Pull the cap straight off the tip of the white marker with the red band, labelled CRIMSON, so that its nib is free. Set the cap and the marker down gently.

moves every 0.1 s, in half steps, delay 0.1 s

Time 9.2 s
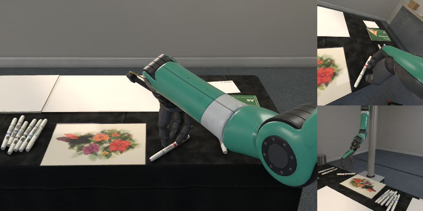C530 R509647454483599495565514575022t522537653i530579654m505579654

R483524511502500499500
R488520509
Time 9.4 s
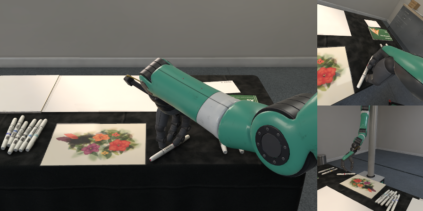C530 R507650455484599495565515575022t522537653i530579654m505579654

R495518504
R498516501
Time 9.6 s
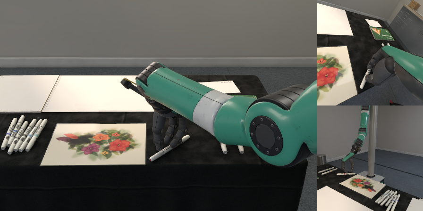C530 R505652456484599496565514575022t522537653i530579654m505579654

R500514500
R500514500
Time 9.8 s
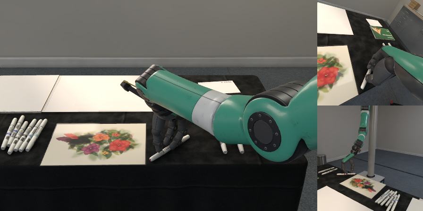C530 R505654456484599496565514575022t522537653i530579654m505579654

R501518497
R502522495t499500500i499501500m501502501
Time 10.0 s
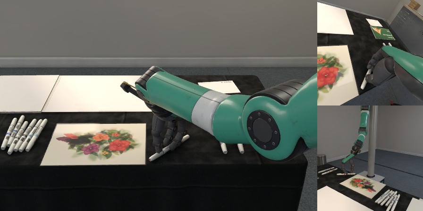C530 R505655457484599496565513575021t522537653i531578654m505578653

R504528494
R504532492499500498500m501502502
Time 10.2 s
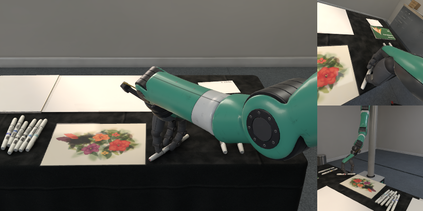C530 R505655457483599496565514575021t522537653i531579654m505578653

R504534492i498501501m501503502
hold
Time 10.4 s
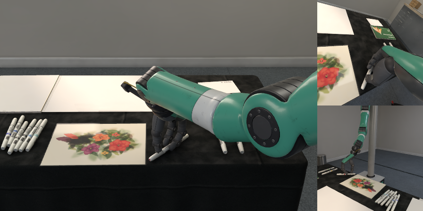C530 R505655457483598496565514575021t522536653i531579654m505577653

R505536490m502504503
Rt498501500i498502500m502505503
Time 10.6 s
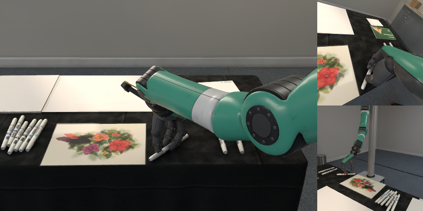C530 R505655457483598496565515575021t522536653i531578655m505577653

hold
Rm502506503
